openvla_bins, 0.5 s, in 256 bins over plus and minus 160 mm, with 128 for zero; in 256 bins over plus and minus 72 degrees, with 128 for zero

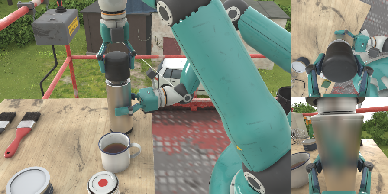R -96 24 805, -96 15 -23, -27 -52 81, 72. L -83 -88 737, 0 84 54, 96 -16 24, 72. Camera 562, -1 -84 -54

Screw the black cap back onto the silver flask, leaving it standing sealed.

128 129 127 128 120 123 167 128 132 131 128 185 165 166
